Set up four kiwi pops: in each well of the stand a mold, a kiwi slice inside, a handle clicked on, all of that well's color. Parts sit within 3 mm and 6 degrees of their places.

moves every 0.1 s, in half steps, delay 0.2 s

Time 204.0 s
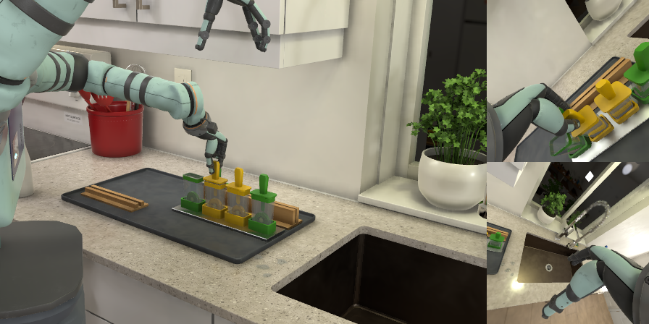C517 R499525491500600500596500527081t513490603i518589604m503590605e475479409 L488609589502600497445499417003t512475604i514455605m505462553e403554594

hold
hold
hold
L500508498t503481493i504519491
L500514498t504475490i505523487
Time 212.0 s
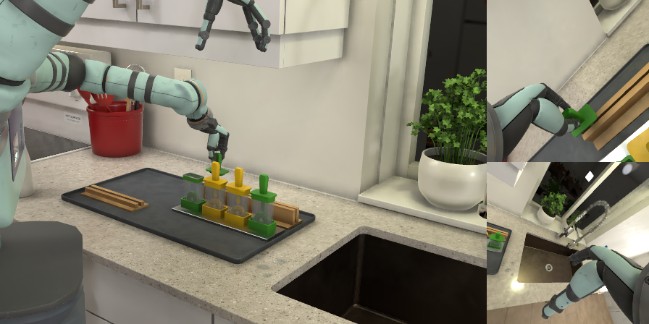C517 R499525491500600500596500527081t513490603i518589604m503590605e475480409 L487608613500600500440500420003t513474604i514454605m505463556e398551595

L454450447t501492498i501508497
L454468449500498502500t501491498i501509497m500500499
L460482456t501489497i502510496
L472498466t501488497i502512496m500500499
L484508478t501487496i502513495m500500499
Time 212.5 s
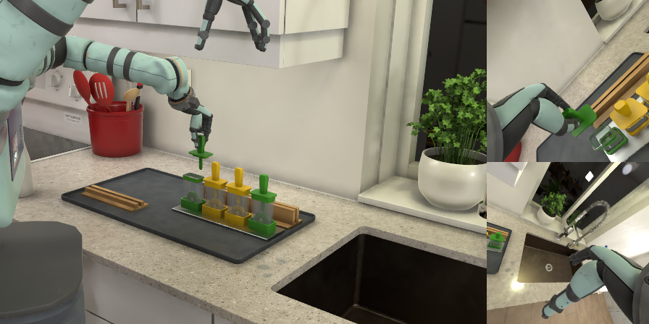C517 R499525491500600500596500527081t513490603i518589604m503590605e475480409 L476597601500600501441501419003t513474604i514454605m505462554e389539595

L492508489t501490497i501511496
Lt501494498i501507497
Lt501495499i501506498
Lm500500501
hold
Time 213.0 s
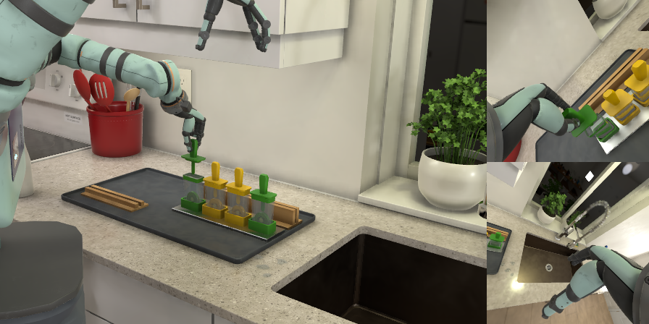C517 R499525491500600500596500527081t513490603i518589604m503590605e475480409 L474599599500600500441500419003t513474604i514454605m505462553e388539595

hold
hold
L498504500502500498500
L498512500501498496500
L498524500
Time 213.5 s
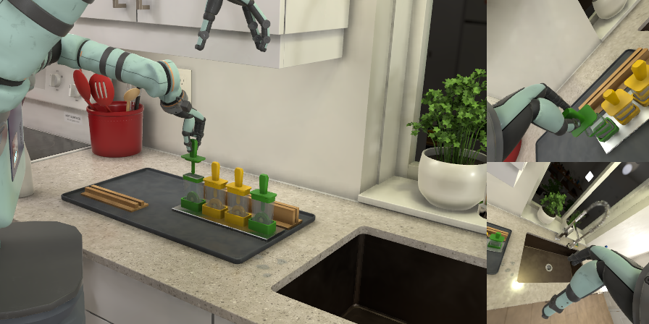C517 R499525491500600500596500527081t513490603i518589604m503590605e475480409 L474599599500600501441501419003t513474604i514454606m505462554e388539595

L500534498
L500532498
L497526496
L497516496
L499508496
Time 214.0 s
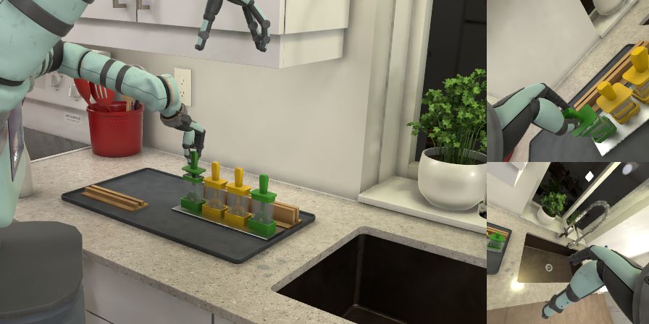C517 R499525491500600500596500527081t513490603i518589604m503590605e475480409 L474607599501600501442501419003t513474604i514454606m505462554e389543595

L499504496
L498500498
Lt501493498m500500501
Lt501492498i501508497m500501500
Lt501491497i502509496m500500499
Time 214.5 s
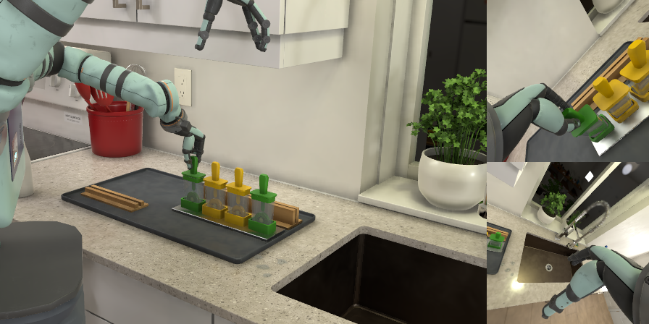C517 R499525491500600500596500527081t513490603i518589604m503590605e475480409 L474610599502600501442501419003t513474604i514454606m505462554e389545595

Lt501490497i502510496
L498500498t501486495i502514494
L498506498t503478491i504522489
L497512496t503475489i505524487
L498516498
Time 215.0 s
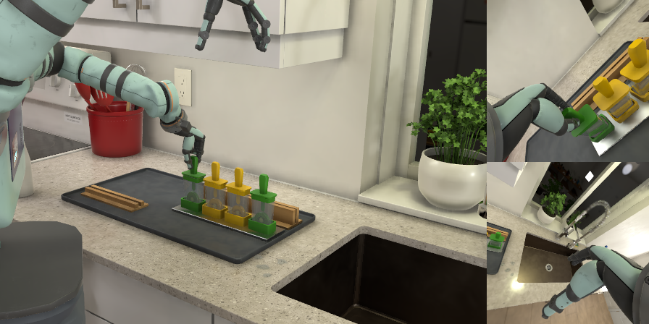C517 R499525491500600500596500527081t513490603i518589604m503590605e475480409 L474610599502600501442501419002t513473604i514454605m505462553e389545595

L500522498i505525487
L500524498
L498526500
hold
hold
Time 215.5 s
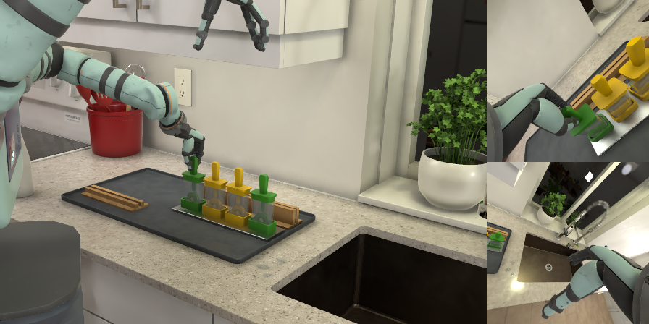C517 R498525490500600501596500527081t513490603i518589604m503590605e475480409 L474611599502600501442503419001t513471603i514454605m505462553e389547595

L500516500
L500510500
L500502500
L500498500
L500498498500500500500
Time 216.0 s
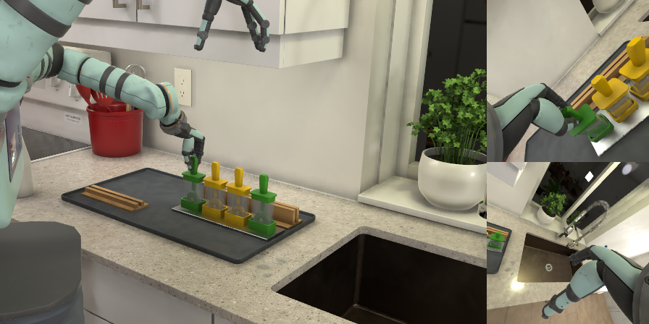C517 R499525490500600500596500527081t513490603i518589604m503590605e475480409 L474610599502600501442502419001t513472603i514454605m505462553e389546595

L497498496
hold
hold
Lt502482494i504520491
Lt500494498i501507497
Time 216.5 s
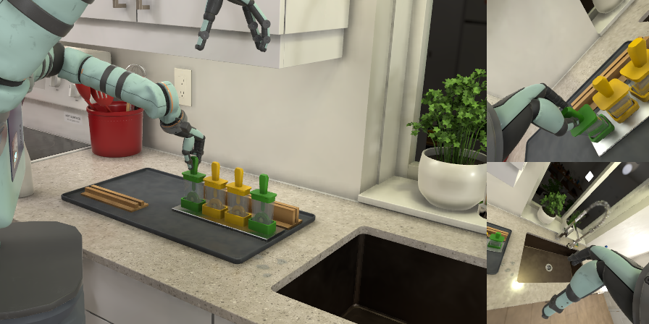C517 R499525491500600500596500527081t513490603i518589604m503590605e475480409 L474610599502600501442502419001t513472603i514454605m505462553e389546595

Lt500501500i500499500
Li500498500
Lt500501500i500498500
Lt500502500i500498500
Lt500505500i499493500m500500501
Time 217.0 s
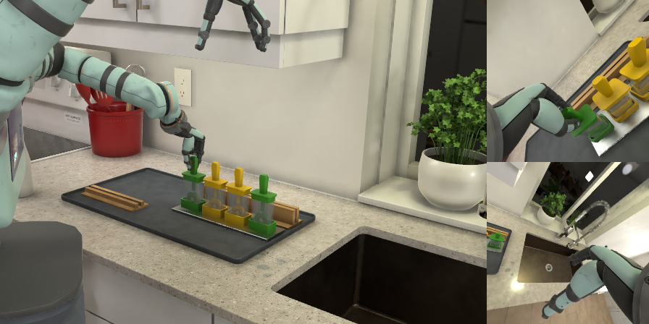C517 R499525491500600500596500527081t513490603i518589604m503590605e475480409 L474610599502600501442502419005t513474604i513451605m505462553e389546595

Lt500512501i499486500m500501504
Lt500515501i499483500
Lt500514501i500485500m500501506
Lt500508500m500500505
Lt500503500m500500505
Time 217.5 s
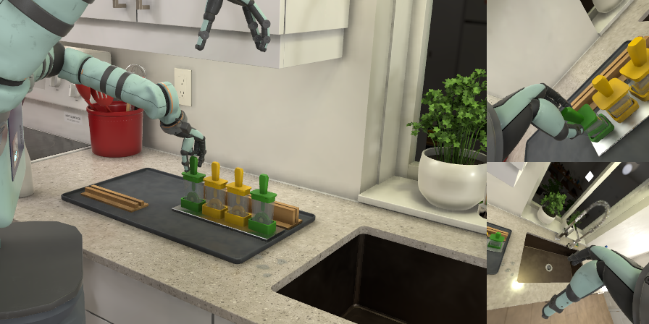C517 R499525491500600500596500527081t513490603i518589604m503590605e475480409 L474610599502600501442502419028t512489605i512434606m506464557e389546595

hold
Li500499500m499499504
Lm499499505
L500498498
L500494498
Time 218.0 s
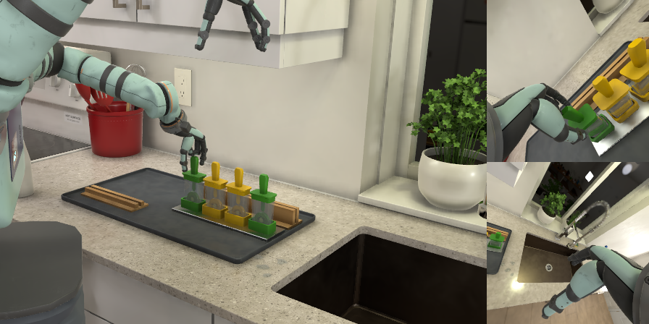C517 R499525491500600500596500527081t513490603i518589604m503590605e475480409 L474610599502600501442502419033t512492605i513430606m505463562e389546595

L499488496m500500499
L497484496
L497478496m501500498
L501470492
L506462479
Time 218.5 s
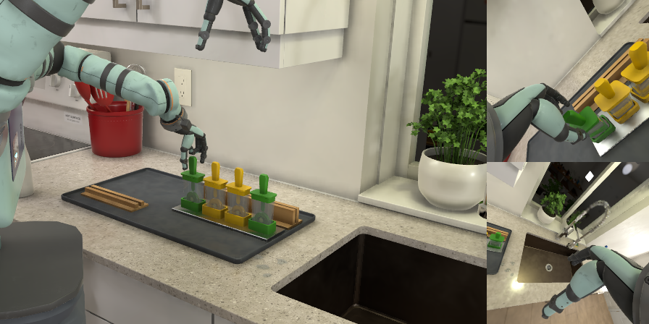C517 R499525491500600500596500527081t513490603i518589604m503590605e475480409 L474607599502600501442502419033t512492605i513430606m505463563e389544595

L512456465
L521460448
L528466430
L531474423
L531480423e560522495
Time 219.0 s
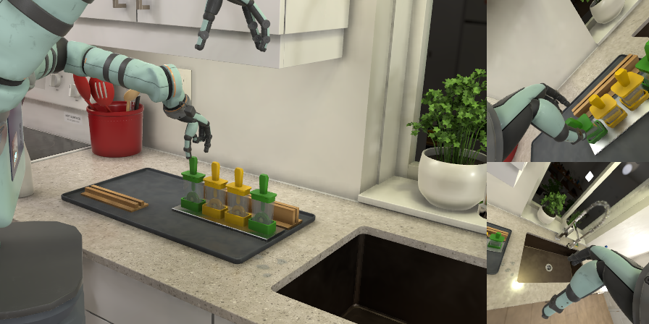C517 R499525491500600500596500527081t513490603i518589604m503590605e475480409 L479598588502600501442502419033t512492605i513430606m506463563e395545595

L526486430
L520492442
L515494457
L509496472
L503498483
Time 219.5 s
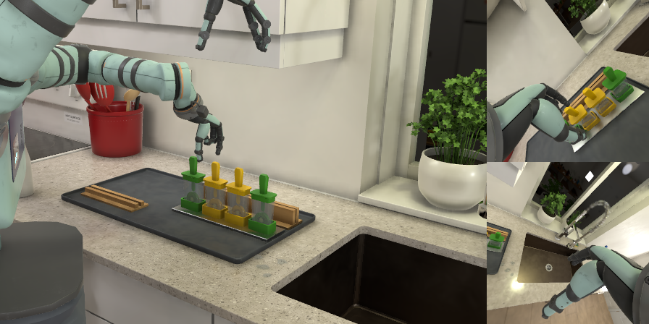C517 R499525491500600500596500527081t513490603i518589604m503590605e475480409 L486595572502600501442502419033t512492605i513430606m506463563e407549594

L501496492
L499496496
hold
hold
hold
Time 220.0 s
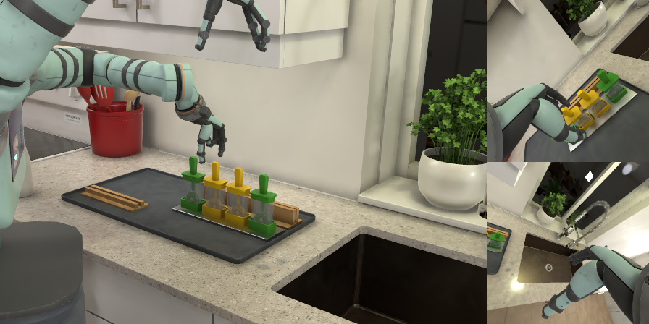C517 R499525491500600500596500527081t513490603i518589604m503590605e474480409 L487595569502600501442502419033t512492605i513430606m506463563e411551593

hold
hold
hold
hold
hold
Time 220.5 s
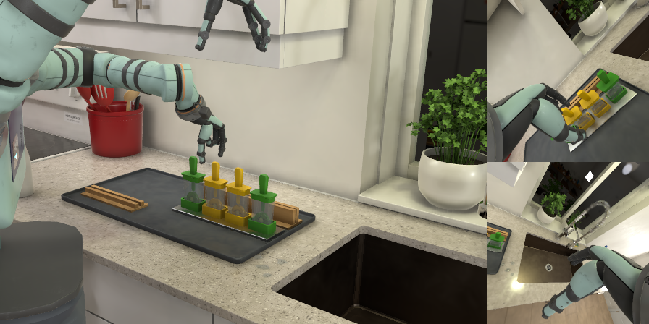C517 R499525491500600500596500527081t513490603i518589604m503590605e474480409 L487595569502600501442502419033t512492605i513430606m506463563e411551593

hold
hold
hold
hold
hold
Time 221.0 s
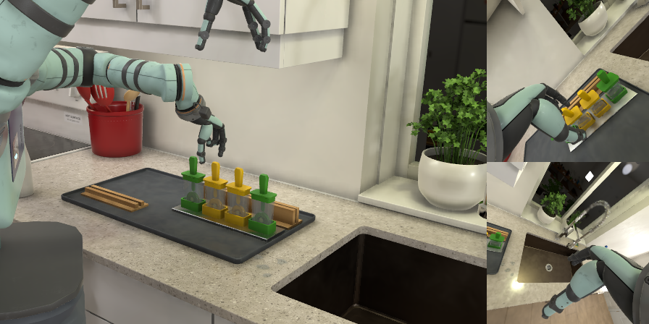C517 R499525491500600500596500527081t513490603i518589604m503590605e474480409 L487595569502600501442502419033t512492605i513430606m506463563e411551593

hold
hold
hold
hold
hold
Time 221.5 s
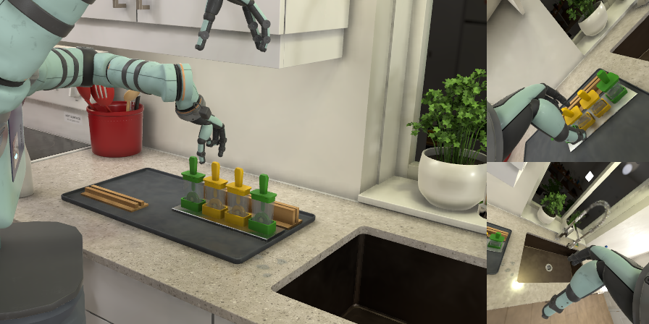C517 R499525491500600500596500527081t513490603i518589604m503590605e474480409 L487595569502600501442502419033t512492605i513430606m506463563e411551593

done
